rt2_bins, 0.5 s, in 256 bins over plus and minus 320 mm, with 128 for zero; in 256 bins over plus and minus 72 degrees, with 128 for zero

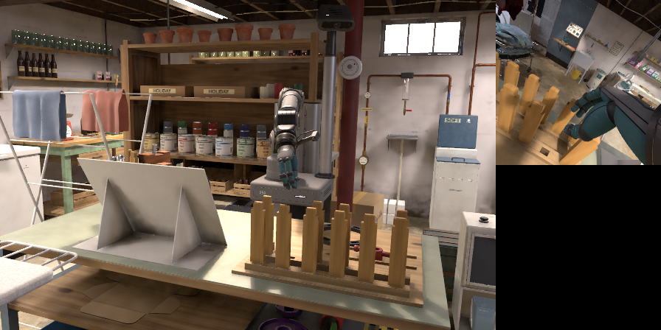R 679 218 224, 17 29 -94, 99 -7 16, 23, tips 12 22 105, 20 57 105, 5 57 105. Base. Camera 1742 510 461, -92 -36 -17, -37 93 1

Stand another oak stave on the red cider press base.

0 132 146 126 129 128 129 183 128 128 128 128 128 128 128 128 128 128 128 128
